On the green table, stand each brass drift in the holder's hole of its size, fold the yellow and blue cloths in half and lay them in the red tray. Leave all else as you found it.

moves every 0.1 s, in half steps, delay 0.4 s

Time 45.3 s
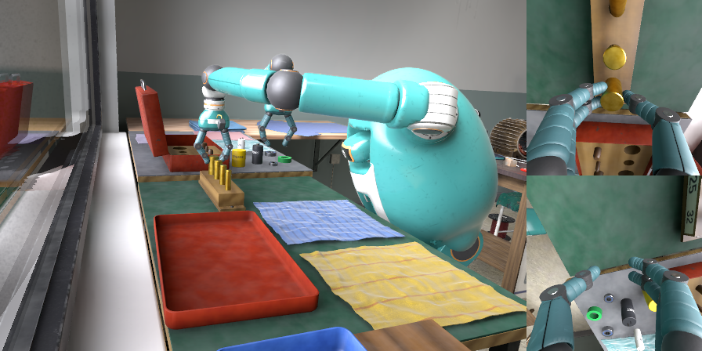C514 R517550572500600500401500484040t500471645i512528647m488528647e516506645 L470563545500600503406501465021t500518645i512482646m488478647e518506485

Lt500501500i500499500m500499500
L500496500t500502500i500498500m500498500
L500494498t500502500i500497500m500497500
L500484500t500503500i500496500m500497500
L500474500t500509500i500491500m500492500
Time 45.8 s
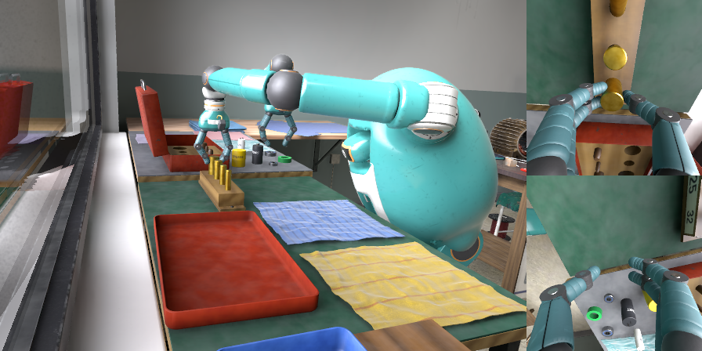C514 R517550572500600500401500484040t500471645i512528647m488528647e516506645 L470563545500600503406501465021t500519645i512482646m488478647e518506485

L500462500t500510500i500490500m500491500
L500454500t500508500i500492500m500495500
L500452500
L502460499t500502500
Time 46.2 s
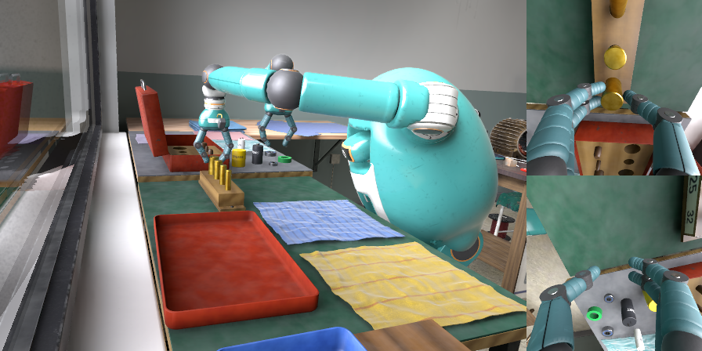C514 R517550572500600500401500484040t500471645i512528647m488528647e516506645 L470561545500600503406501465028t500522645i512479646m488475647e518505485

L507476489500510500500
L514494479500522502500
L525502459500544502500
L535502441501564502500
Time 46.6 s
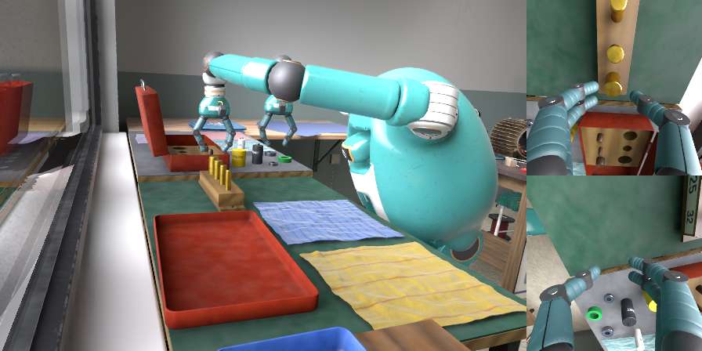C514 R517550572500600500401500484040t500471645i512528647m488528647e516506645 L470552545500600503406501465046t500531646i512470647m488468647e518500486

L544502429501578502500
L550502422500584502500
L551504420498588501500
R500500498 L551504420500588502500
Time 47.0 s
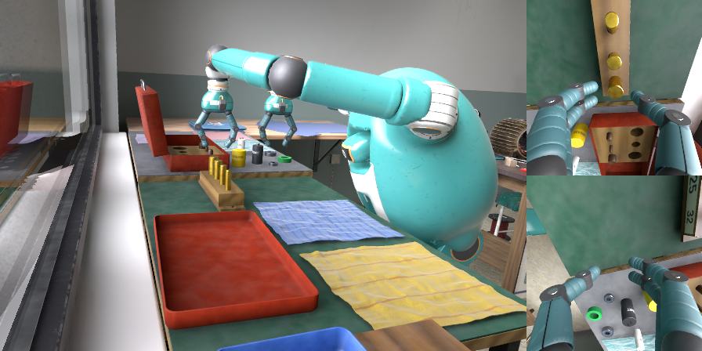C514 R517550572500600500401500484040t500471645i512528647m488528647e516506645 L473549540500600503402500482047t500532646i512469647m488468647e518499479

R500500490 L551504420500588502500
R501500480 L551502420499588504500
R502500459 L551502420499588504500
R501500438 L551502420498588501500
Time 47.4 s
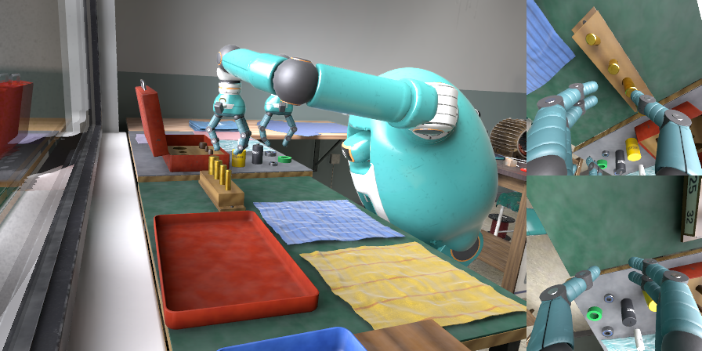C514 R517550571500600500401500484040t500471645i512528647m488528647e516506645 L483549524500600503409498541047t500532646i512469647m488468647e521501458

R502500418 L551504420498588501500e554500423
R503502406500502500500 L551504420500588502500
R504502400e463480398 L551502420500588502500
R504500398e472474396 L551502420498590501500
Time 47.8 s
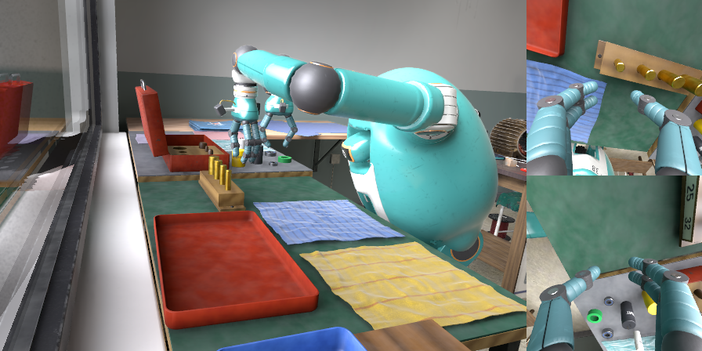C514 R517551567500600500401500484040t500471645i512528647m488528647e512507640 L494550506499600504454496588047t500532646i512469647m488468647e529503438

R503500398e479484394 L551502418497590503500
R503502398 L551504418500588502500
R502500400500502500500 L551502420500590502500
R504500402 L550502422500588502500
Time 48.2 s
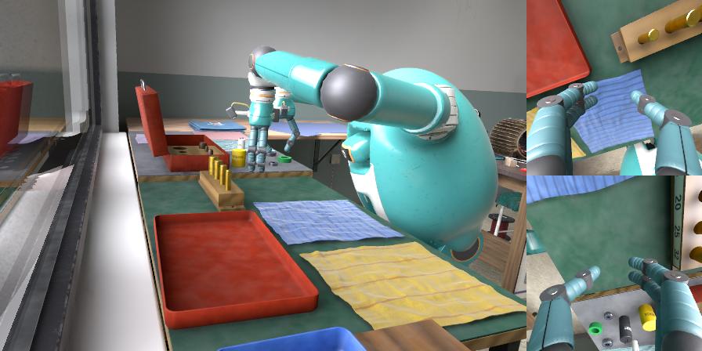C514 R518551548501600500401501485040t500471645i512528647m488528647e502506619 L505551489500600504517497599047t500532646i512469647m488468647e542503422

R505500415 L547502427499582504500
R503500431498500501500 L541502434497574503500
R501500453 L530502454498554501500
R501502471 L517500471498534500500
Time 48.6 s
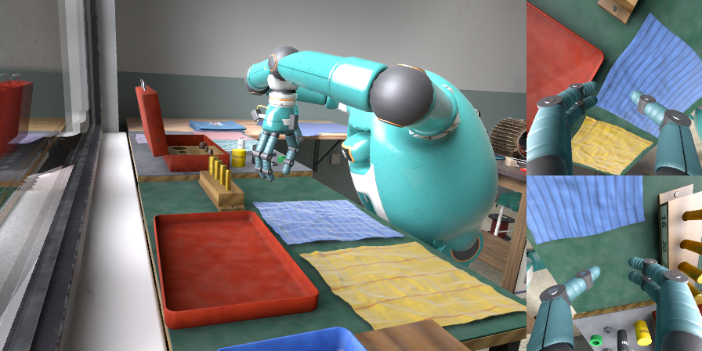C514 R518551525501600501401501485040t500471645i512528647m488528647e499504596 L516551471500600503574498567047t500532646i512469647m488468647e560502409

R499500487 L507500487500516500500
hold
R500500500
hold
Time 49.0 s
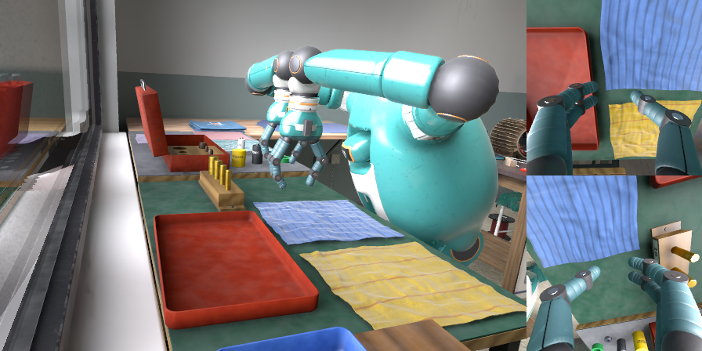C514 R519551510500600500401500486040t500471645i512528647m488528647e500504581 L525552458499600503598500521047t500532646i512469647m488468647e578498402

hold
B499503501
B497507504
B495512506
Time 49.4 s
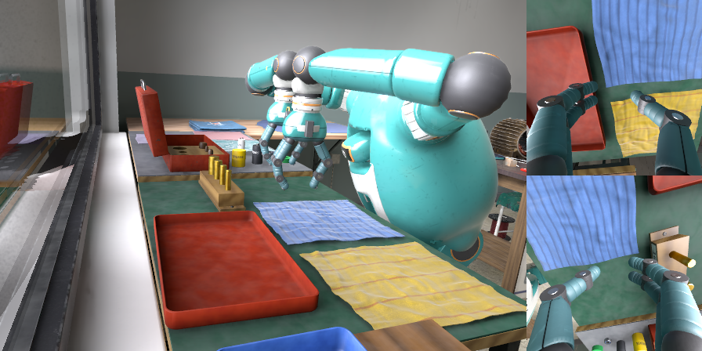C514 R519551508500600500401500486040t500471645i512528647m488528647e500504580 L526552456499600503599500514047t500532646i512469647m488468647e581497402

B493517508
B491522510
B489526513
B488529514
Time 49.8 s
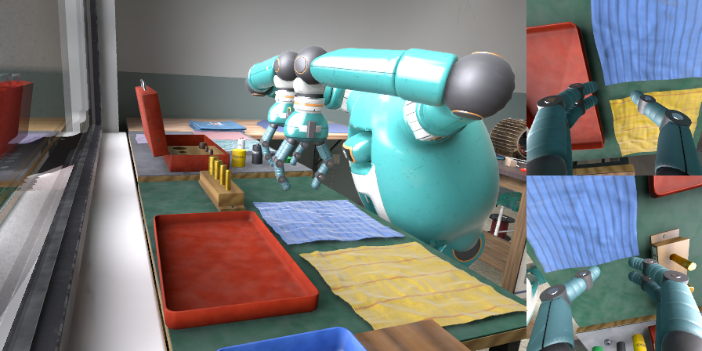C514 R520551506500600500401500485040t500471645i512528647m488528647e501504578 L528552454500600503599500515047t500532646i512469647m488468647e582497401

B487532516
B486534517
B485536518
B485537518
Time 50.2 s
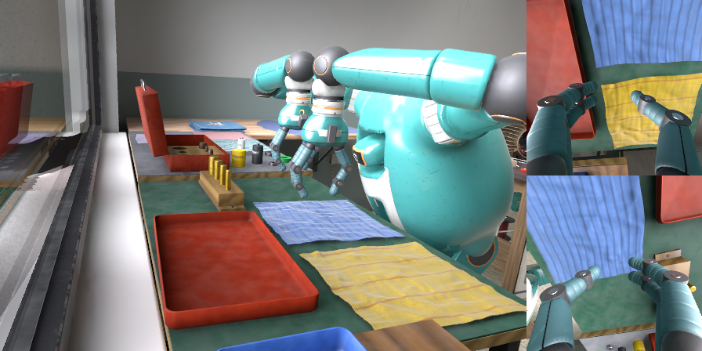C514 R527551494500600500402500482040t500471645i512528647m488528647e505504567 L536552442500600503598500518047t500532646i512469647m488468647e591497392

B485536518
B485536518
B485535517
B486534516
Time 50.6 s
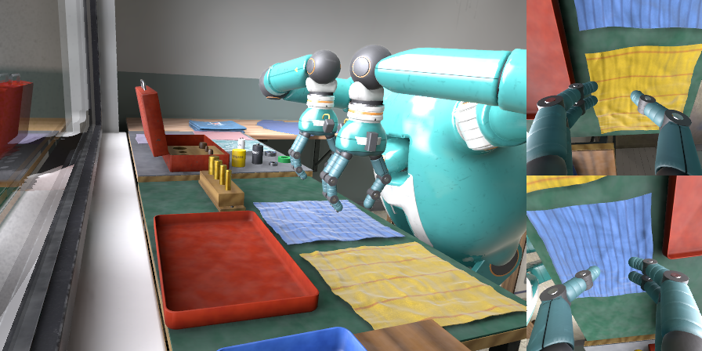C514 R538551476500600500403500477040t500471645i512528647m488528647e512504548 L550552425499600503597500523047t500532646i512469647m488468647e607497378

B487530515
B489527513
B490524512
B492520510
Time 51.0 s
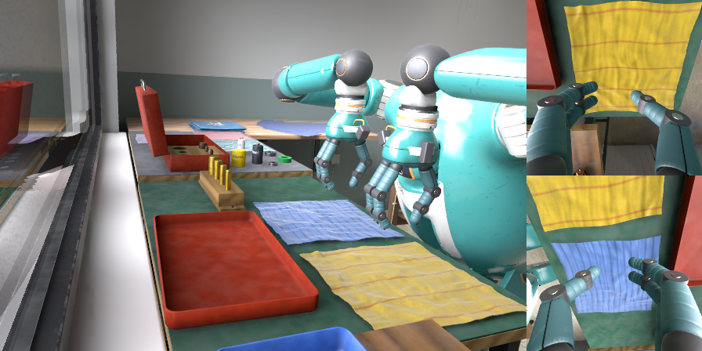C514 R551551458500600500404500472040t500471645i512528647m488528647e521504528 L566552407499600503596500528047t500532646i512469647m488468647e625497363

B494515507
B496510505
B498505503
hold
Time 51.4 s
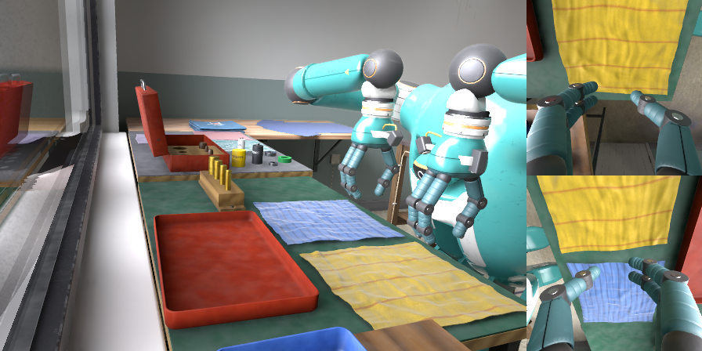C514 R561551445500600500405500468040t500471645i512528647m488528647e529504514 L578552395499600503595500532047t500532646i512469647m488468647e639497353

hold
hold
hold
hold
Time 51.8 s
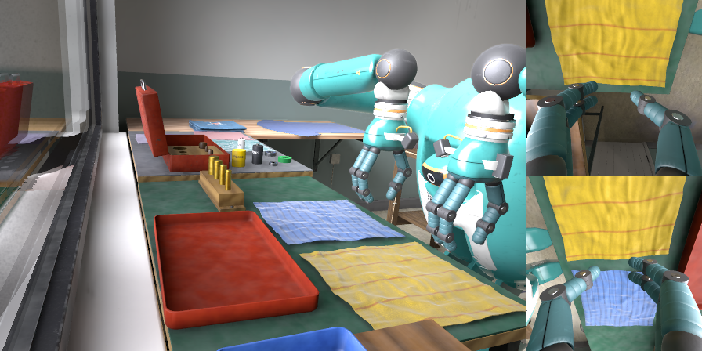C514 R564551441500600500406500467040t500471645i512528647m488528647e532504508 L582552391499600503594500533047t500532646i512469647m488468647e645497349

R500512500 L500512500m500501500
R498526500 L500526500t500495499i500504499m500505499
R496550499 L500550498498500500500t500497500i500503500m500504500
R495572497500498502500 L499570498496498501500t500494499i500505500m500505499
R492588498 L499586498496498501500t500500501i500501500m500501500
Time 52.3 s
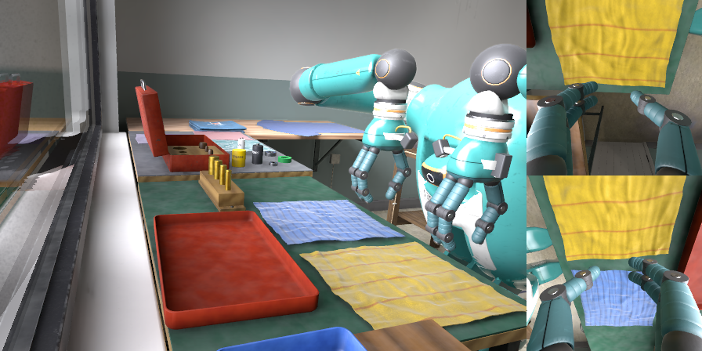C514 R564551441500600500406500467040t500471645i512528647m488528647e532504508 L581552391499600503594500533047t500532646i512469647m488468647e645497349

R494590499 L499588498496500499500
R496574499 L499574498t500502500i500499500
R498556500 L498556500
R500532500 L500530500
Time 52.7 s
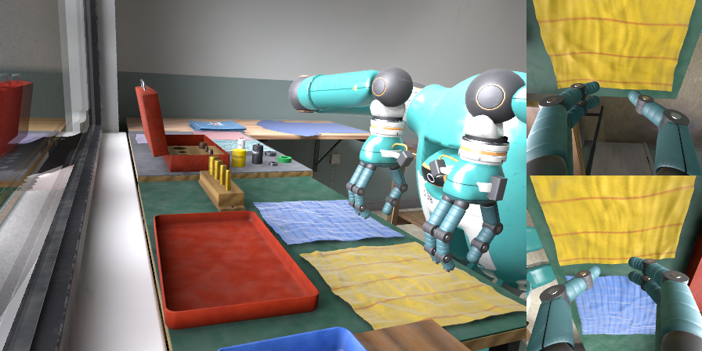C514 R563561441500600500406500466040t500471645i512528647m488528647e531510508 L582562391499600502594500534040t500529645i512472646m488472647e645501349

R500516500 L502514500
L500506500
L500502500
hold
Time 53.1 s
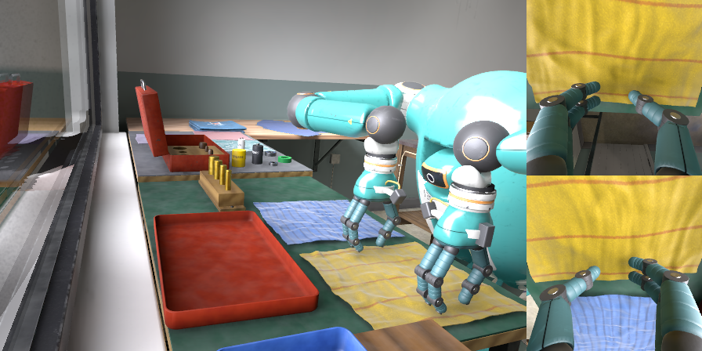C514 R562577441499600500406499466040t500471645i512528647m488528647e531519509 L581578391500600500594500534040t500529645i512473646m488472647e642508348

hold
R500502500 L500502500
R500506500 L500506500
R500508500 L500508500
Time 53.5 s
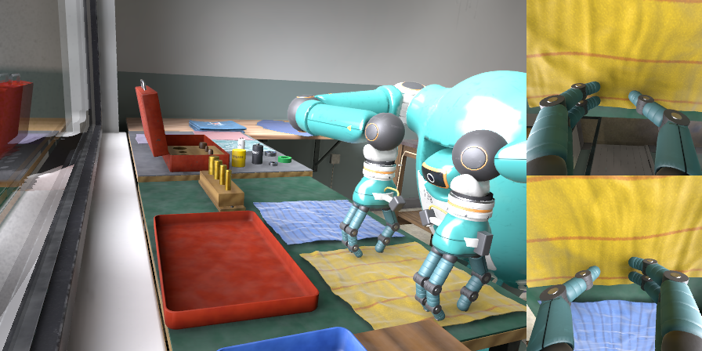C514 R562580441499600500406499466040t500471645i512528647m488528647e532521509 L581580391499600500594501534040t500529645i512472646m488472647e642508348

R500508500 L500508500
R500510500 L500508500
L500510500
R500510500 Lt500499501
Lt500500501
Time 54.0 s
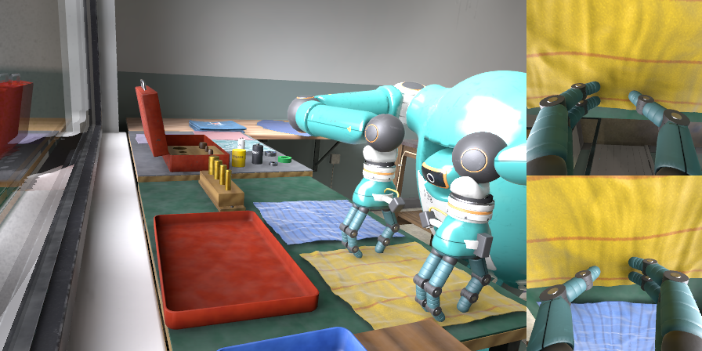C514 R562580441499600500406499466040t500471645i512528647m488528647e532521509 L581580391499600500594501534040t500530645i512472646m488473646e642509348

Rt500499501 Lt500497500i500503500m500503500
Lt500494499i500505499m500505499
Lt500495499
Rt500504500i500495500m500495500 Lt500491498i500507499m500508499
Lt500485496i500509498m500513497
Rt500505500 Lt500483495i500510497m500514497
Rt500500501i500495500m500494500 Lt500486496i500509498m500514497
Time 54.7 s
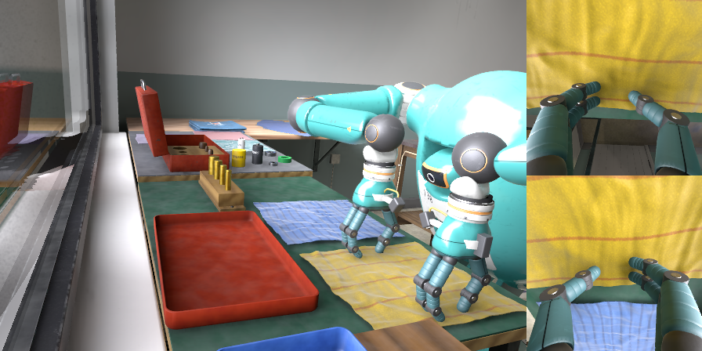C514 R562580441499600500406499466040t500471645i512528647m488528647e532521509 L582581391500600500594500534039t500529645i512474646m488472646e642509348

Rt500501500i500494500 Lt500491498i500507499m500513498
Lt500507505i500496503m500495502
Ri500494500m500499500 Lt500506506i500498504
Rt500501500i500494500 Lt500504505i500499503
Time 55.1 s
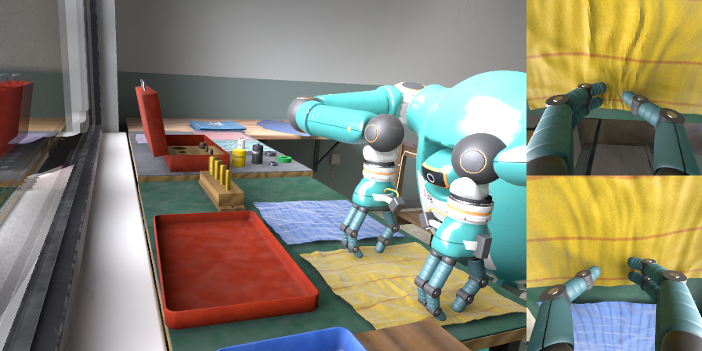C514 R562580441499600500406499466039t500471646i512526647m488528647e532521509 L581581391499600500594501534020t500517642i512483644m488477645e642509348

Ri500494500 Lt500501503i500501502
Ri500494500 Lt500499502i500503501
R498500500t500506499i500495499m500495499 L498502500500500500500t500498501i500504501
Rt500513496i500490496m500490497 Lt500497501
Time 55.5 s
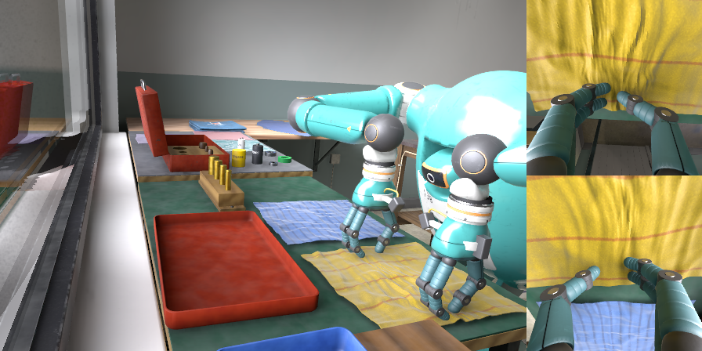C514 R562580441499600500406499466036t500471646i512521647m488527647e532521509 L581581391499600500594501534011t500513643i512487645m488482644e642509348

R500502498t500519494i500486494m500485495 Lt500496501i500506500
Rt500516495i500487495m500486496 L500504500t500500499i500507500
Rt500511497i500491497 Lt500501499i500507499
Rt500506499i500493499m500493499 Li500506499
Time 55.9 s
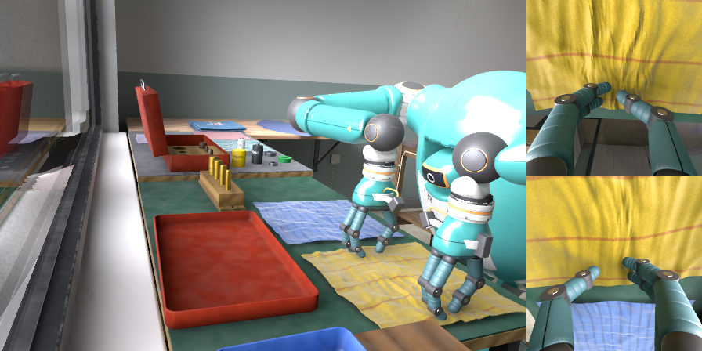C514 R562580441499600500406499466034t500472646i512518648m488526647e532521509 L581580391499600500594501534013t500511645i512488647m488476646e642509348

Rt500505499i500495499m500495499 Lt500499500i500502499
Rt500494506i500504505m500504504 Lt500492497i500506497m500505499
Rt500494505i500504504m500504504 Lt500486494i500510495m500510497
Rt500496505i500502504m500503504 Lt500484492i500511494m500513496
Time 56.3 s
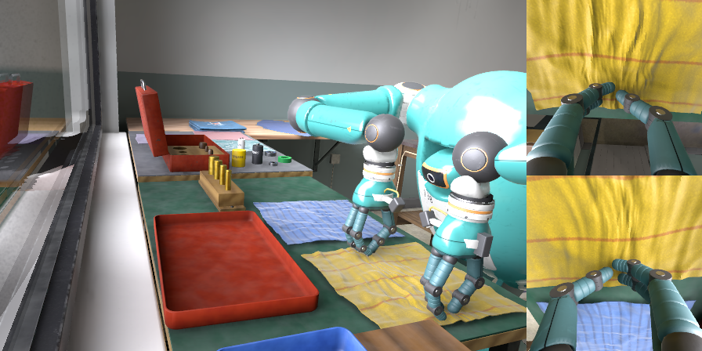C514 R562580440499600500406499466000t500491640i512504642m488511643e532521509 L581580391499600500594501534010t500511645i512494647m488475646e642509348

Rt500502501i500499501m500498501 Li500510495m500510497
Rt500504500i500496500m500496500 Lt500490495i500510495
Rt500505500i500495500m500495500 Lt500503504i500501502m500498504
Rt500505500m500496500 Lm500497504
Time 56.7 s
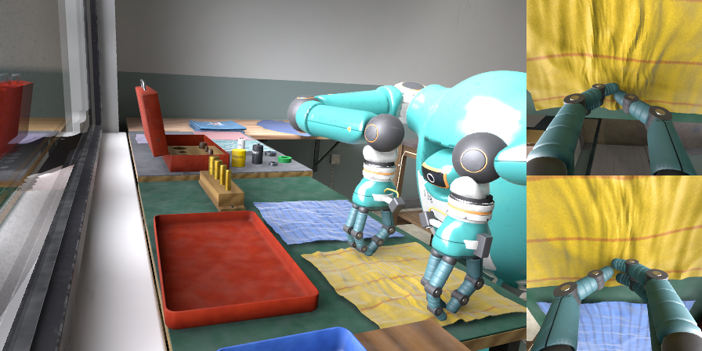C514 R562580440499600500406499466003t500489644i512505645m488511645e532521509 L581581391499600500594501534001t500507643i512499645m488479645e642509348

R500500500t500504500m500496500 L500498500t500501503m500498503
R500496500t500505500m500495500 L500496500t500496501m500503501
R500490500t500505500 L500490500t500495500m500504500
R500480500t500505499m500495500 L500480500m500505500
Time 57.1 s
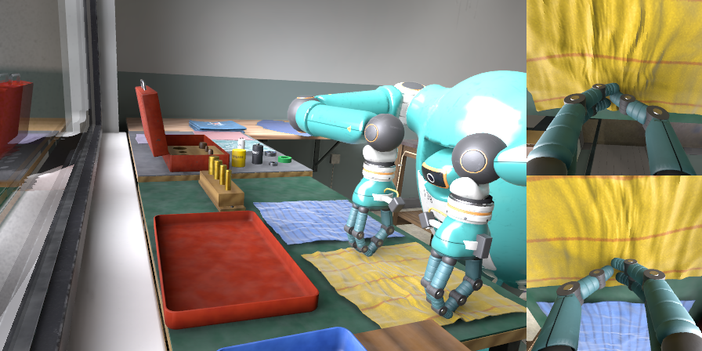C514 R562580440499600500406499466000t500491645i512503647m488508646e532521509 L581581391499600500594501534000t500504643i512499645m488488643e642509348

R500472500t500507497i500493497m500496498 L500470500m500505500
R500464500t500513493i500488494m500490495 L500462500m500505500
R500464500t500500499i500501499m500500499 L500460500m500505500
R500470500m500501500 L502468500t500502499i500499498m500499500
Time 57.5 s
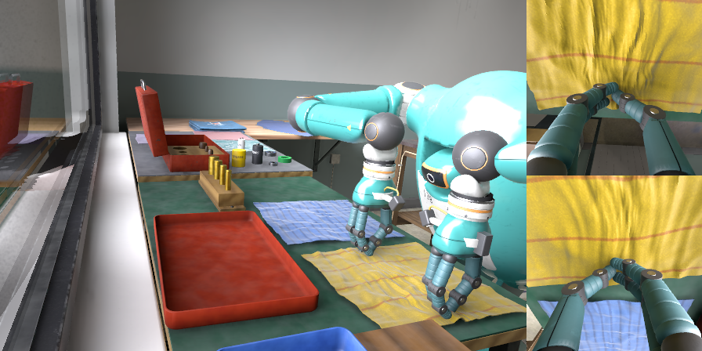C514 R562579440499600500406499466000t500494646i512503648m488504647e532520509 L581579391499600500594501534000t500504646i512497648m488487647e642508348

R500478500 L500478500m500499500
R500486500t500503499i500499499m500498499 L500486500i500500499
L500494500t500498499i500502499m500502499
Rt500501499i500499499m500499499 Lt500497499i500503499
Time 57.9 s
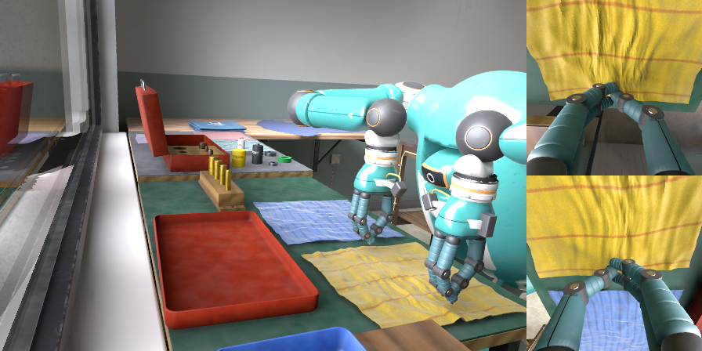C514 R562572440499600500406499466000t500496646i512502647m488503646e531517509 L581572391499600500594501534000t500503646i512497648m488492647e643505348

R500500500m500499500
hold
Rt500502499m500498499
Rt500503499i500498499m500498499
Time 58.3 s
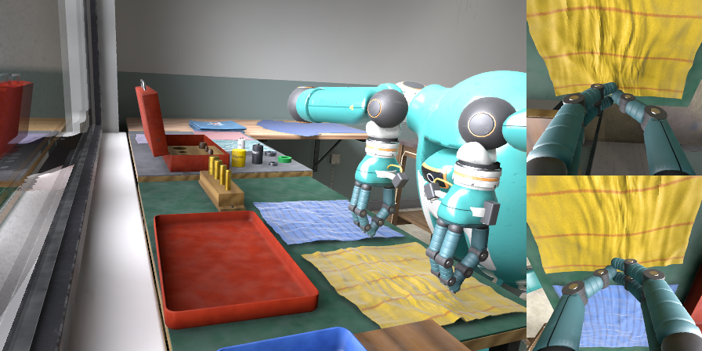C514 R562569440499600500406499466000t500495646i512504647m488504647e531515508 L581569391499600500594501534000t500505645i512496647m488492647e643504348

hold
hold
hold
Rt500502499
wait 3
R500502500 L500502500
R500504500t500496501i500505501m500504501 L500504500t500505500i500496500m500496500
R500508500t500482501i500519501m500518501 L502508500t500518501i500482501m500484501
R500512500t500475501i500525501m500525501 L504512501t500528501i500476500m500474501
R500514500t500473500i500527500m500527500 L504514501i500473500
R502514500t500482499i500519499m500519499 L502514500t500519499i500481499m500484499
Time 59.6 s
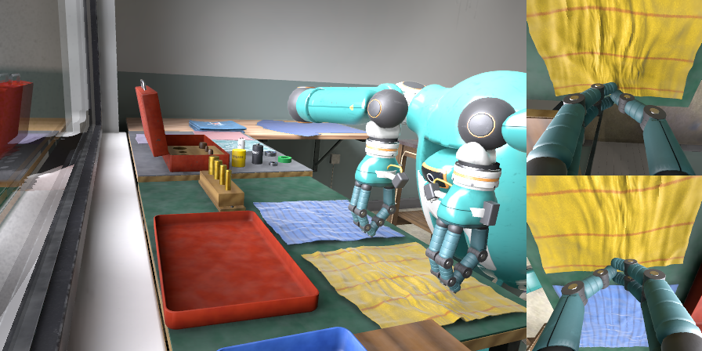C514 R562569441499600500406499466000t500495645i512504646m488504646e531515508 L581569391499600500594501534000t500504645i512496647m488493646e643504348

R502514500t500490499m500511499 L502514500t500510499m500492499
R502514500 L502516500
R500514500 L502516500i500498500
R500514500 L502514500
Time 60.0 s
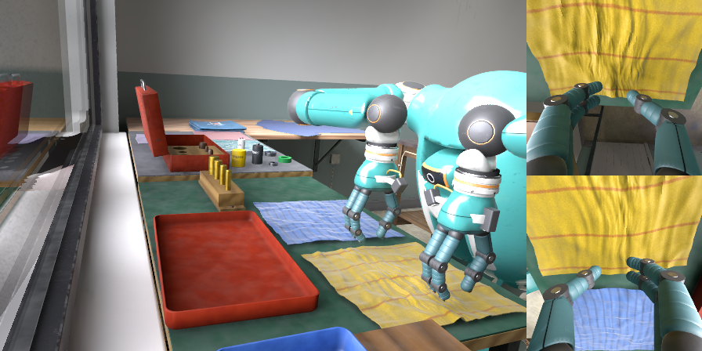C514 R562571441499600500406499466043t500469646i512529647m488528648e531516508 L582571391499600500594501534042t500529646i512472647m488470647e643505348

R500514500 L502514500
R500514500 L500514500
R500514500 L500514500
R500512500 L500514500
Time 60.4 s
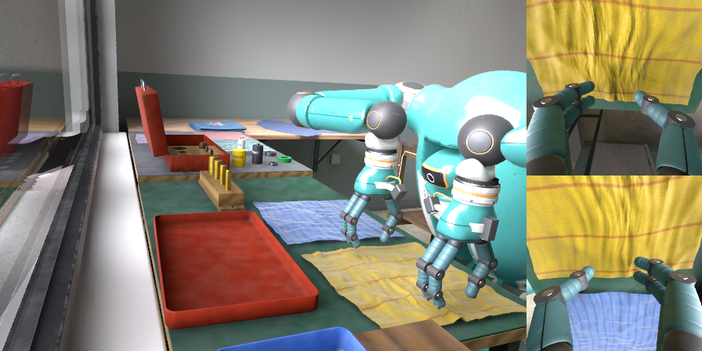C514 R562574441499600500406499466056t500463646i512536646m488536647e531518509 L582575391499600500594501534055t500537645i512465646m488464646e643506348

R500510500 L500510500
R500508500 L500506500
hold
hold
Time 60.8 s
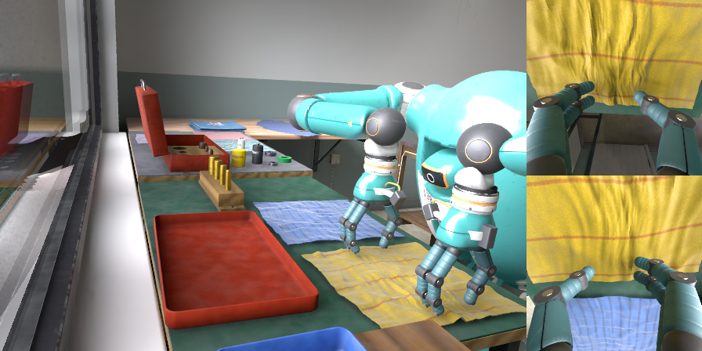C514 R562577441499600500406499466056t500463646i512536646m488536647e532520509 L582578391499600500594501534056t500537645i512464647m488464646e643507348

hold
R500500500 L500502500
R500504500 L500504500
R500506500 L500506500
R500508500 L500508500
R500508500 L500508500
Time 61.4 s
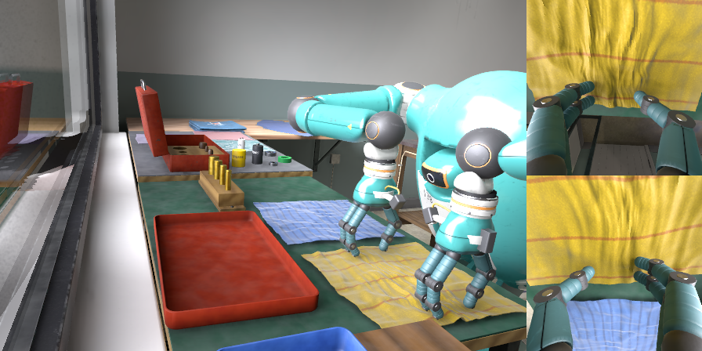C514 R562579441499600500406499466056t500463646i512536646m488536647e532521509 L582579391499600500594501534056t500537645i512464647m488464646e643508348

R500508500 L500508500
hold
hold
L498506500500500498500
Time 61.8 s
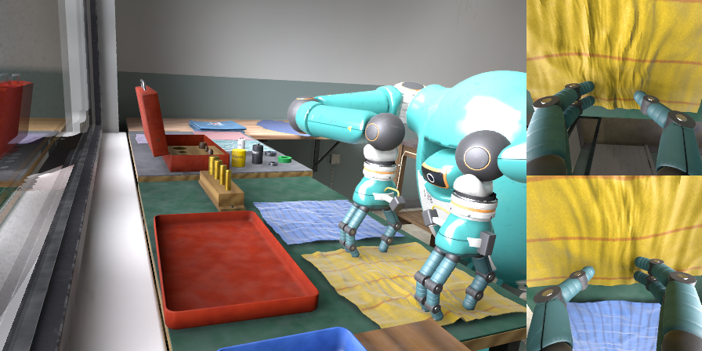C514 R562580441499600500406499466056t500463646i512536646m488536647e532522509 L582580391499600500594501534056t500537645i512464647m488464646e643509348

R500506500 Lt500501501
L500506500500500498500
Lt500500501m500499501
hold
